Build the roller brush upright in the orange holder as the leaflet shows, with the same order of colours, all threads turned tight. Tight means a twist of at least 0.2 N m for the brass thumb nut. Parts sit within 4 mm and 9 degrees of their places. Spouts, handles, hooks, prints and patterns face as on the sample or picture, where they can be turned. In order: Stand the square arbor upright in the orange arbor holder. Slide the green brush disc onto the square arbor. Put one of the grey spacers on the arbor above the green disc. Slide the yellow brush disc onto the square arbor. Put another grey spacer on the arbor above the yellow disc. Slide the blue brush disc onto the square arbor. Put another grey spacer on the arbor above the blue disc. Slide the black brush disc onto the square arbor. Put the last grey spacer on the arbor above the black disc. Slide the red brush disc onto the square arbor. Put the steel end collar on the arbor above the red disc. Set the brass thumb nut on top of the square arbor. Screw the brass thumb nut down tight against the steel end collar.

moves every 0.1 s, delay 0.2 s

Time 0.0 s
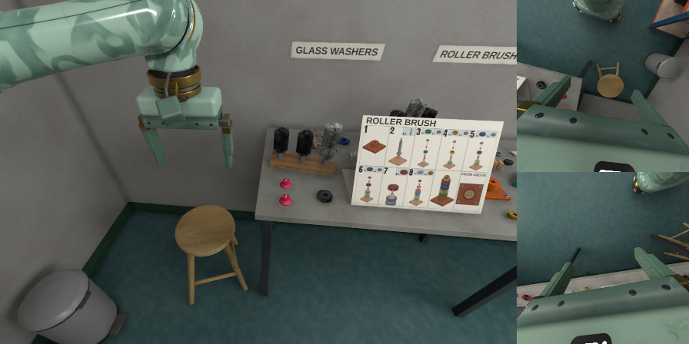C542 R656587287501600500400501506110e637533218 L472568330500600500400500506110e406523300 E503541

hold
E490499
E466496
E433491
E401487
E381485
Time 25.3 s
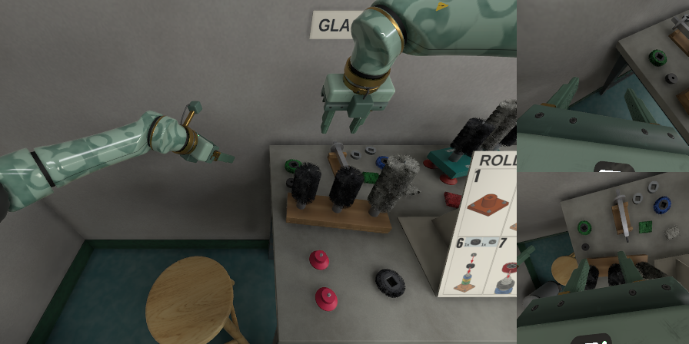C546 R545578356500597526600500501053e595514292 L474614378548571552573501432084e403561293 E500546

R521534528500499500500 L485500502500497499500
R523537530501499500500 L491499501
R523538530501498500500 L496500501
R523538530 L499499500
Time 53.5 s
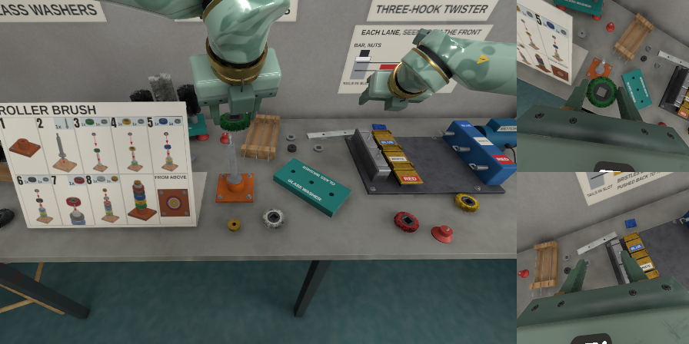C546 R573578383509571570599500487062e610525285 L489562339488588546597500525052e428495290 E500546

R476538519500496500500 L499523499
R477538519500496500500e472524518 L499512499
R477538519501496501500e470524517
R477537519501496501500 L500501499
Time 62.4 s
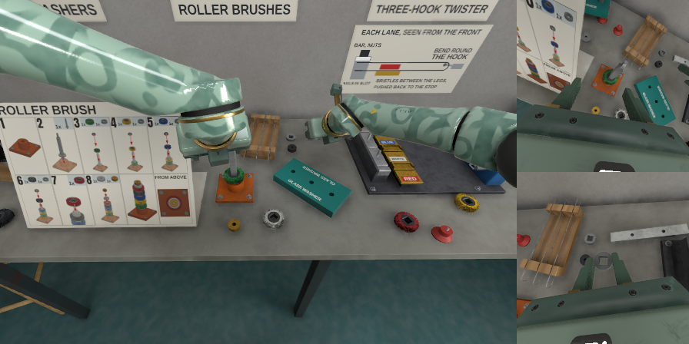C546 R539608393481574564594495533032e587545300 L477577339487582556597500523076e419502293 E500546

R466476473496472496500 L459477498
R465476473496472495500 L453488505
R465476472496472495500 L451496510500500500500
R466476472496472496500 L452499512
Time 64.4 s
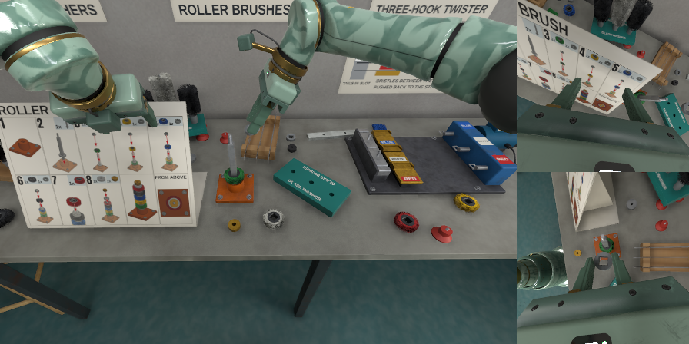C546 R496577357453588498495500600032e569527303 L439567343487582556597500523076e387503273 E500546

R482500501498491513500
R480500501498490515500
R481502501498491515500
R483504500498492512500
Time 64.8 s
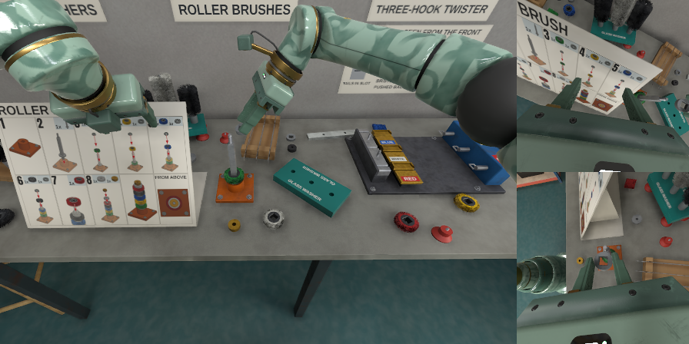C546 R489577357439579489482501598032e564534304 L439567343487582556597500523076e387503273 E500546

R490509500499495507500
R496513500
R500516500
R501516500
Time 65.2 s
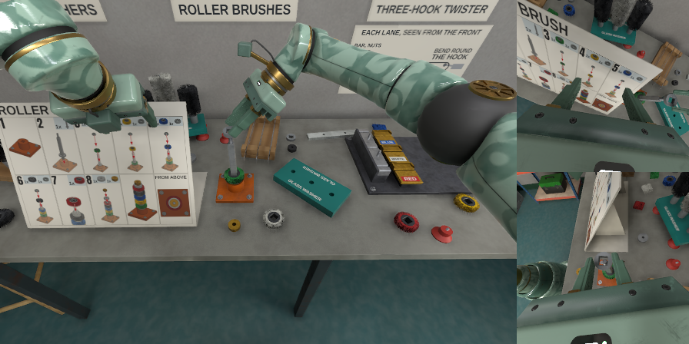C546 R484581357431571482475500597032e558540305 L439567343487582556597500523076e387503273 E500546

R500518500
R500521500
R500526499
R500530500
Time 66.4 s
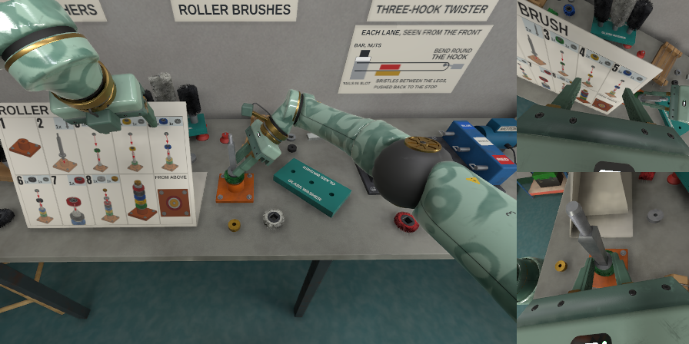C546 R484611357431571482475500597032e550556302 L439567343487582556597500523076e387503273 E500546

hold
hold
R501500499500500500524
hold
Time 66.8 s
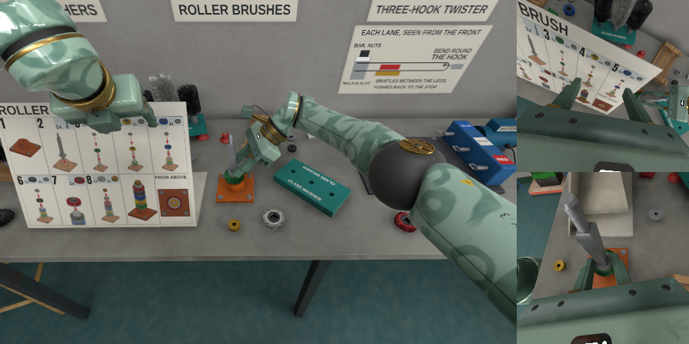C546 R484612358431571482475500597032e548557302 L439567343487582556597500523076e387503273 E500546

hold
hold
R504494500
R511487501
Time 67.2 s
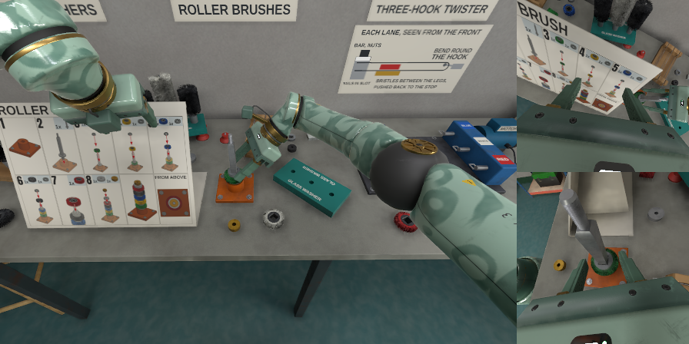C546 R485612357431571482475500597056e549557302 L439567343487582556597500523076e387503273 E500546

R520480501
R528476500500501500500
R536479499500505500504
R544487498500511500500
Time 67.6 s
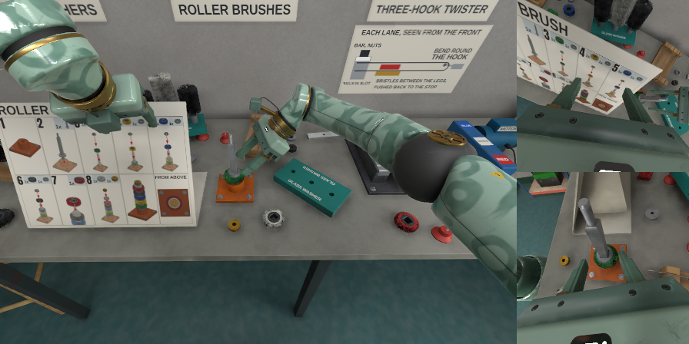C546 R492605358432571483475500597056e562553304 L439567343487582556597500523076e387503273 E500546

R549494496499515500505e566494487
R552498495499516500500
R552500495499517500504
R552500495499517499500
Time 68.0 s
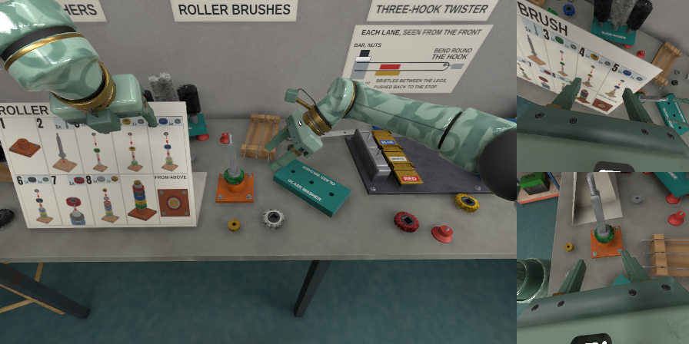C546 R510601357430571495493500600065e583550301 L439567343487582556597500523076e387503273 E500546

R553500495498517499505
R553500496498517499500
R554500496499517499504
R554500495499517499500
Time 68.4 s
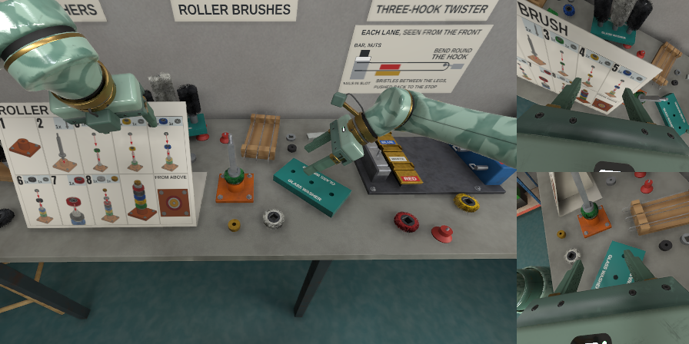C546 R533602355432572512519502598074e605549289 L439567343487582556597500523076e387503273 E500546

R554501495499517499504
R554501495499517499500
R554502496499517499500
R554504496499518499500
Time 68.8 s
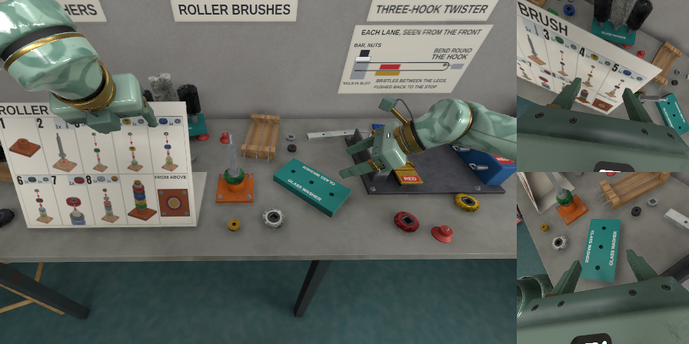C546 R557602353438573529544502590082e620547276 L439567343487582556597500523076e387503273 E500546

R554507495499518499500e517494472
R554508495499517499500
R554508495499517499500
R554509495499517499500
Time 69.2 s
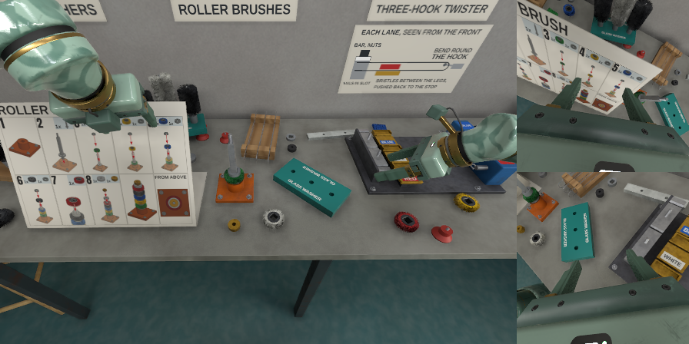C546 R580604351449575543567502575082e629545262 L439567343487582556597500523076e387503273 E500546

R554509495500517499500
R555509495500517499500
R555510494499518499500
R555509494499518498500
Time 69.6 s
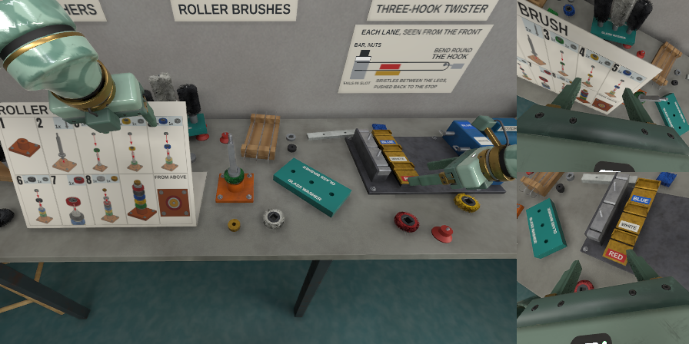C546 R604608349463576554583502555082e634545252 L439566343487582556597500523076e387503273 E500546

R554509494499517498500
R553509494499517499500
R546508494499515499500
R533505496500511499500
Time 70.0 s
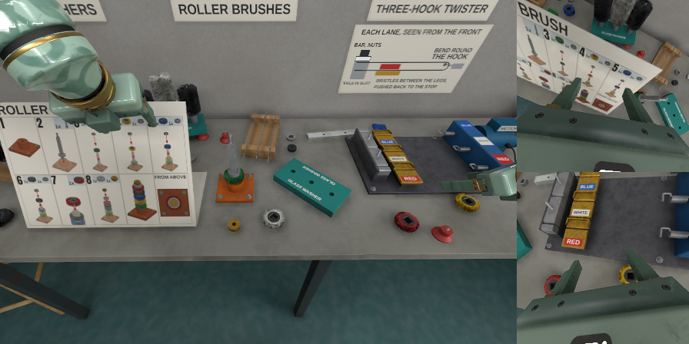C546 R628612346479577560595501532082e635545246 L439566343487582556597500523076e387503273 E500546

R520502498500506499500
R509501498
R502500499500501500500
hold
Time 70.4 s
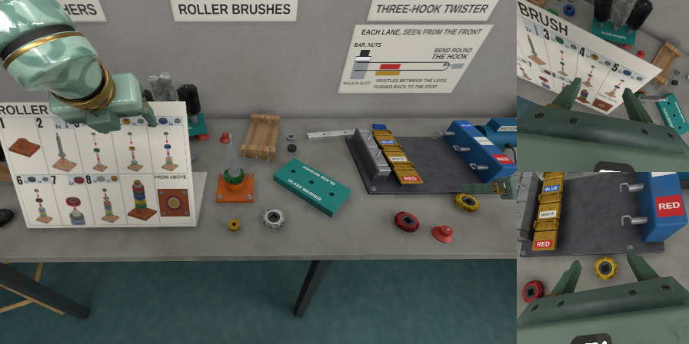C546 R641614345488577562598500518082e636545244 L439566343487582556597500523076e387503273 E500546

R500499500
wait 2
R498510498500500499490
R496520496500500499488
R497525496
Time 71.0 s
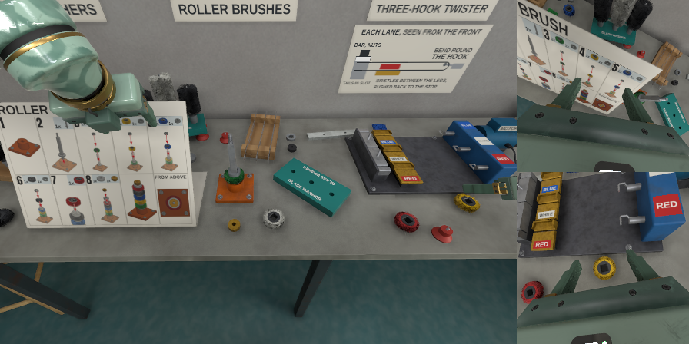C546 R641614345489577562598500517082e636545244 L439567343487582556597500523076e387503273 E500546

R499525498
R500520499e497503508
R499513499e498502507
R500505500
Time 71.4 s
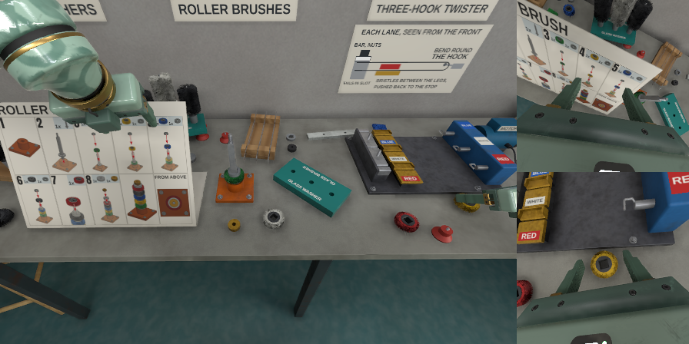C546 R640626343489578562598500518070e635549247 L439567343487582556597500523076e387503273 E500546

R500502499
hold
R500499499499500500479
hold
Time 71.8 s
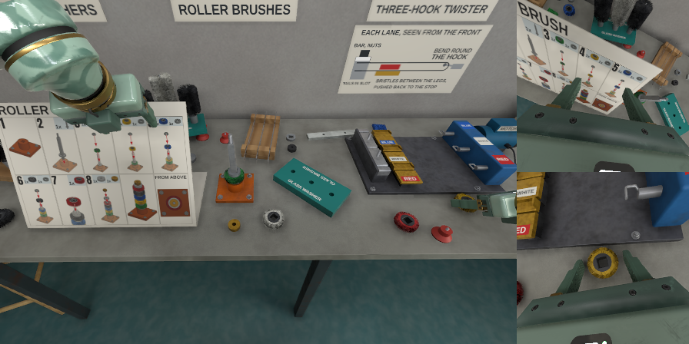C546 R640628343489577562598500518070e634549248 L439567343487582556597500523076e387503273 E500546

hold
R500500500
hold
R500500500500500500496
hold
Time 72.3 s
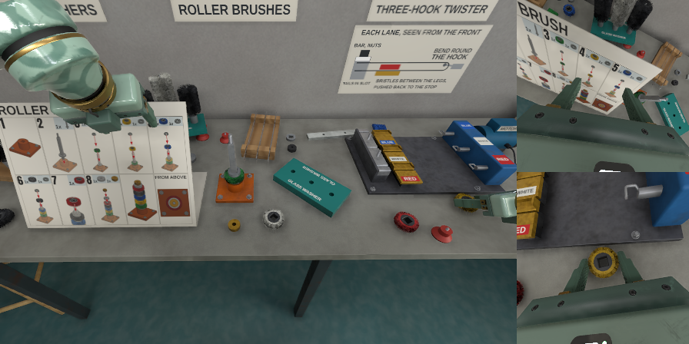C546 R640628343489578562598500518052e634549248 L439567343487582556597500523076e387503273 E500546

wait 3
R499500500
hold
hold
R500500500
hold
R500498500
R500489500
R499477500501500500500
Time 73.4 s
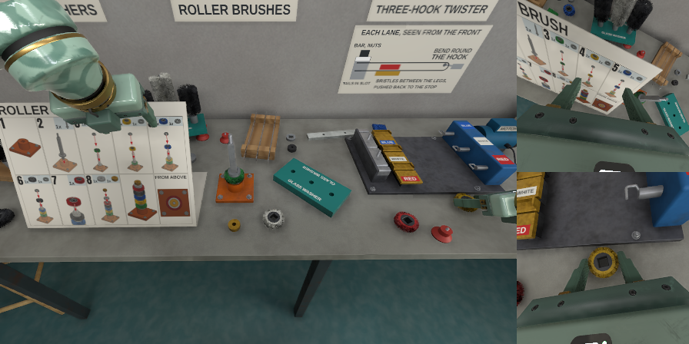C546 R640628344489578562598500518052e634549248 L439567343487582556597500523076e387503273 E500546

R490470500501498500500
R477468501500494500500
R462474503499490499500
R451480505498486498500
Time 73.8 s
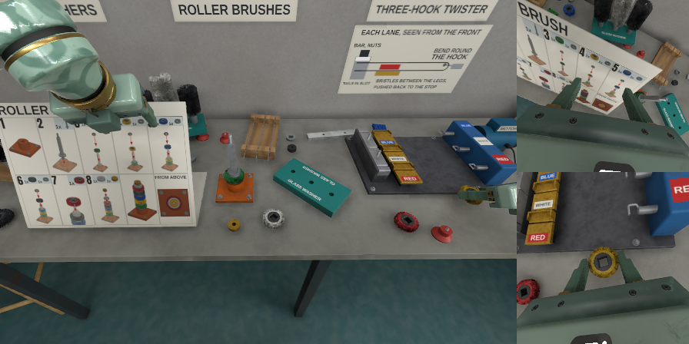C546 R635617344487578562598499521052e636545244 L439567343487582556597500523076e387503273 E500546

R446483505498485498500
R445484504498485499500
R445484504499485499500
R445484504499485499500
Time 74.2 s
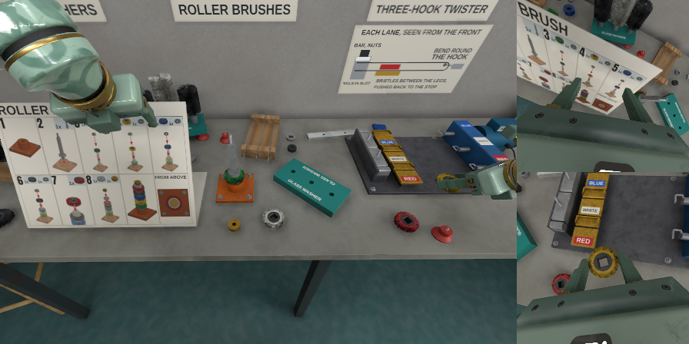C546 R616610346478580557592498539052e635544246 L439567343487582556597500523076e387503273 E500546

R446484505498485498500e493496521
R446484505498485498500e491493525
R446484504498485499500
R446484503499485499500
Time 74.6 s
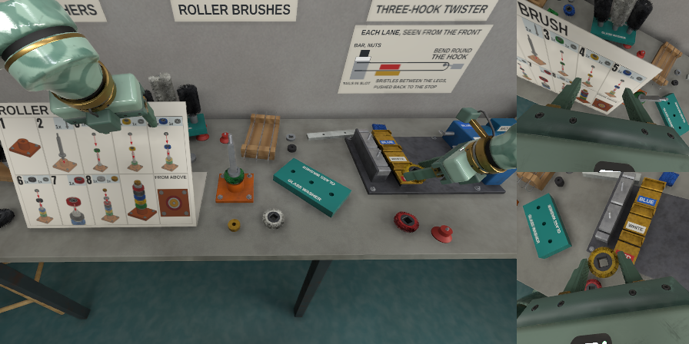C546 R592603348469582549581497558052e633543254 L439567343487582556597500523076e387503273 E500546

R446484503499485498500
R446484503498486498500
R446483504498486498500
R447484504499485499500
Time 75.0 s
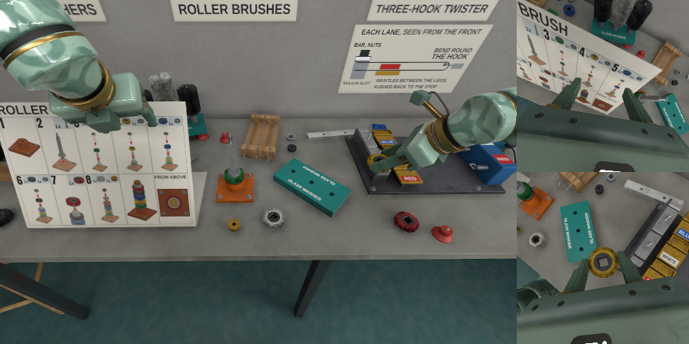C546 R569596350461584539566496575052e627540266 L439566343487582556597500523076e387503273 E500546

R447484503499485499500e474489530
R447483503499485499500
R447484503499485498500
R447484503499485498500
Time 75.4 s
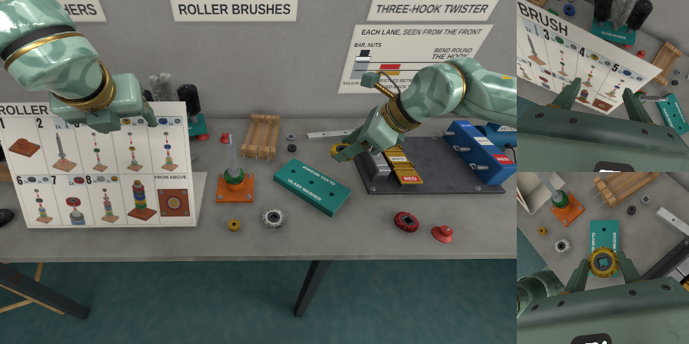C546 R545590352455585527548497588052e617537280 L439567343487582556597500523076e387503273 E500546

R448484504499486498500
R448483503499486499500
R448484503499486499500
R451485503499486499500
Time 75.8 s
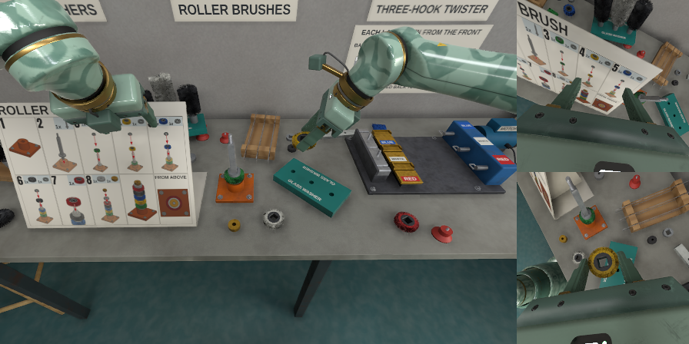C546 R523583354453587515527498596052e601533293 L439567343487582556597500523076e387503273 E500546

R462488502499489499500
R475491501500493499500
R488495500
R495498500500499500500
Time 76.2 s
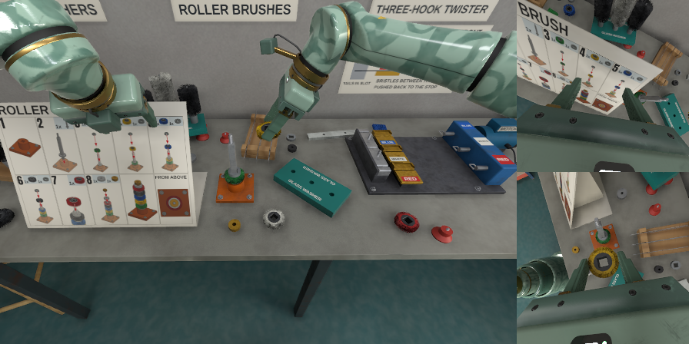C546 R504577355453588504509500600052e582530301 L439567343487582556597500523076e387503273 E500546

hold
hold
hold
hold
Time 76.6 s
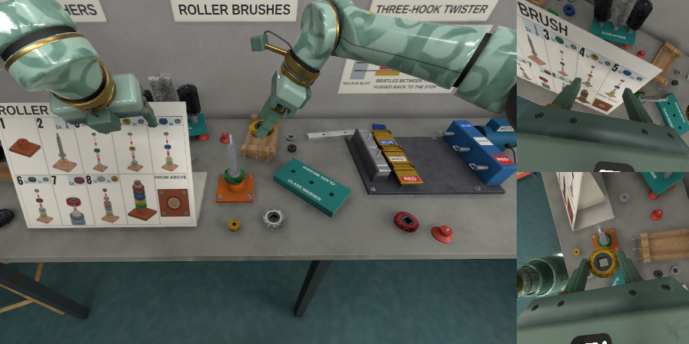C546 R501577356453588503507500600052e577529302 L439567343487582556597500523076e387503273 E500546

hold
R488500501500500504500
R475500502500499508500
R466500503501499511500
R463501504501499512500
R473506503501500509500
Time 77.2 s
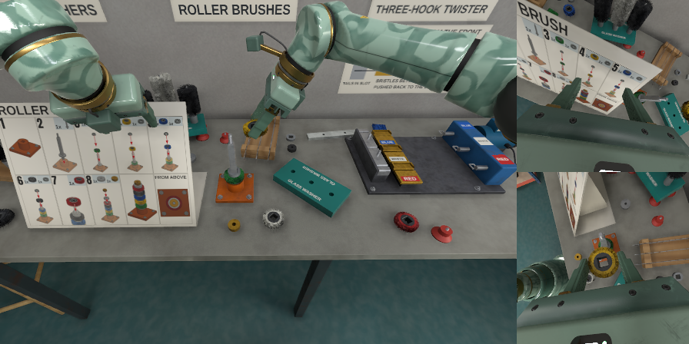C546 R494577357447584503506500600052e573533303 L439567343487582556597500523076e387503273 E500546

R485511501501500505500
R494514500500500503500
R499515500
R500516500
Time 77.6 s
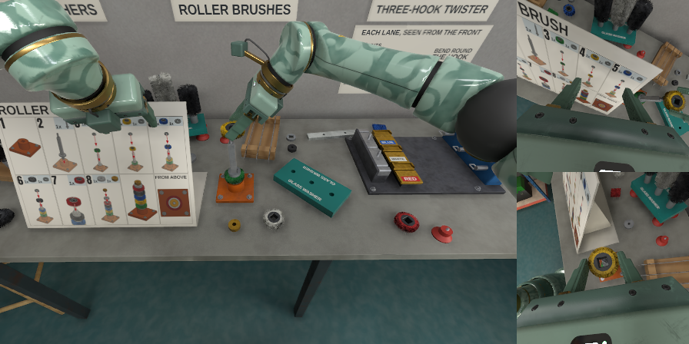C546 R485580358438578503505500600052e569538304 L439567343487582556597500523076e387503273 E500546

R501518500
R500523500
R500529500
R500531499
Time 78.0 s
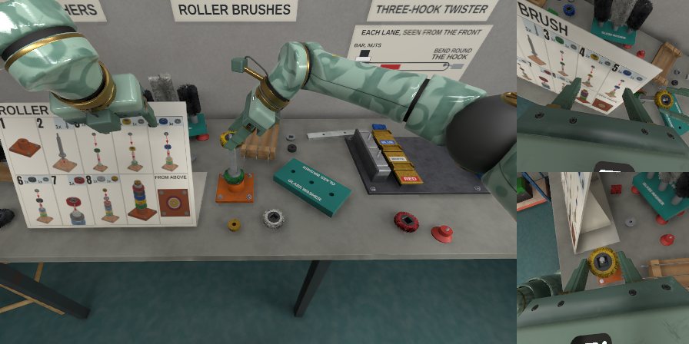C546 R484587358437578503505500600052e569543304 L439567343487582556597500523076e387503273 E500546

R501531499
R501530500
R501527500
R501520500
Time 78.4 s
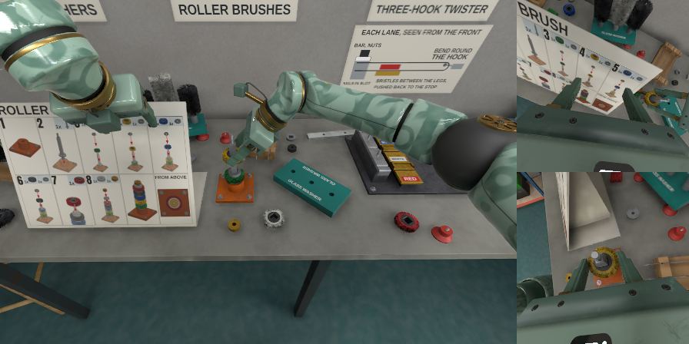C546 R484602358437577503505500600052e567552303 L439567343487582556597500523076e387503273 E500546

R501512500
R501505500
hold
hold
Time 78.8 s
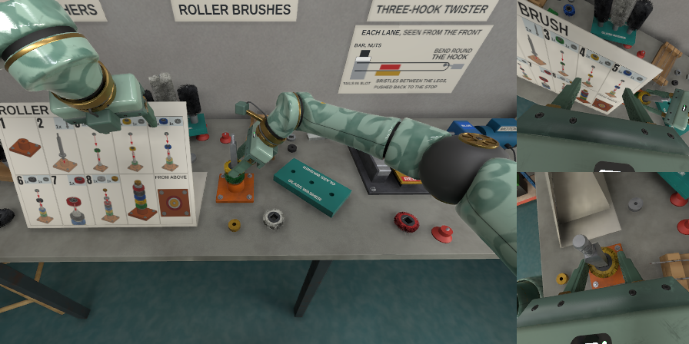C546 R484609358437577503505501600052e566555303 L439567343487582556597500523076e387503273 E500546

R502500500500500499523
hold
hold
hold
